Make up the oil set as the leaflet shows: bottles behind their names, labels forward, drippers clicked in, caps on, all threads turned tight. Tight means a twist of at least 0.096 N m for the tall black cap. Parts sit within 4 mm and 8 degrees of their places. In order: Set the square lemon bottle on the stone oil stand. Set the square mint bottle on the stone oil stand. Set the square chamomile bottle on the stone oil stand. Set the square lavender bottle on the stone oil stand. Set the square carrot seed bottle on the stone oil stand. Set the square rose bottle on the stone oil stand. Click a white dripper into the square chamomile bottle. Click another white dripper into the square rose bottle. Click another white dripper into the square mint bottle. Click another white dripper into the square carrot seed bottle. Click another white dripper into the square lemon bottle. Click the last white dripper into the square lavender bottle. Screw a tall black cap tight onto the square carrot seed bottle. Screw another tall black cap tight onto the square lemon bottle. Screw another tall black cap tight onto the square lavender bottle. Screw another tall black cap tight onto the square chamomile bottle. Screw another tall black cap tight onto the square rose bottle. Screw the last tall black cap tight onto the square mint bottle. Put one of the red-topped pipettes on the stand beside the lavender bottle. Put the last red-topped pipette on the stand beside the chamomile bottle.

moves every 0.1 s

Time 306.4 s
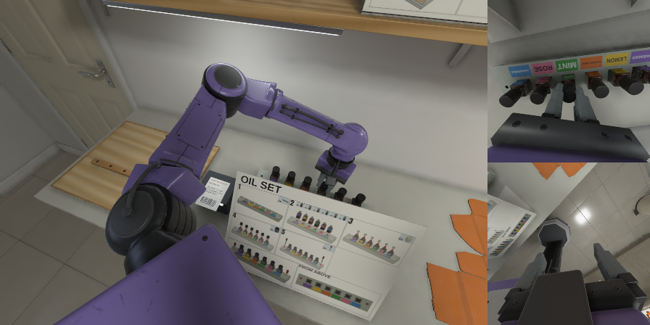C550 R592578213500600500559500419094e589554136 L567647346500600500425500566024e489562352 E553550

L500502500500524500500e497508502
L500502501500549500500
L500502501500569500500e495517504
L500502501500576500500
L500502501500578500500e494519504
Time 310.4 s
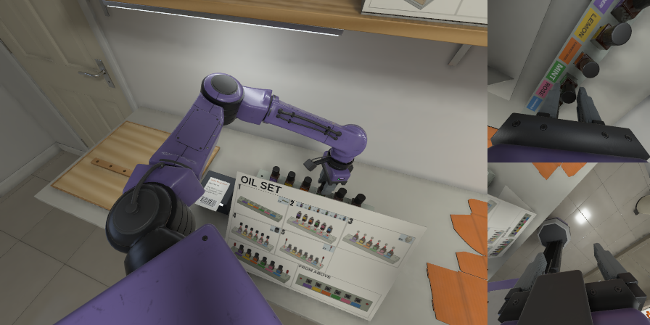C550 R592578213500600500559500419094e589554135 L567648346500600501487499599034e487568353 E553550

L500499500499419500500e506484496
L500500500500419500500e505486496
L500500500500419500500
L500500500500420500500e505484495
L500499500500420500500
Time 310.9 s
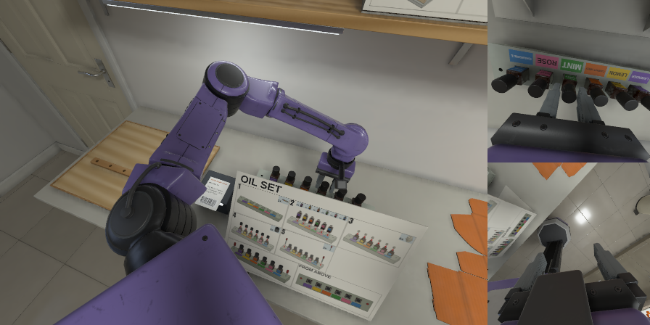C550 R592578213500600500559500419094e589554135 L567648346500600500405500532034e489561351 E553550

L499500500500420500500e506483494
L500500501500419500500
L500500500500423499500e507484493
L500499501500444499500
hold
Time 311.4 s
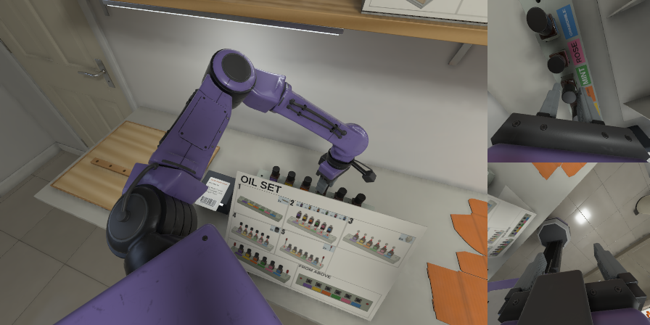C550 R592578213500600500559500419094e589554135 L567648346500600500422500438034e492555348 E553550

L499500500500488500500
hold
L500500500
hold
L500499500500514500486
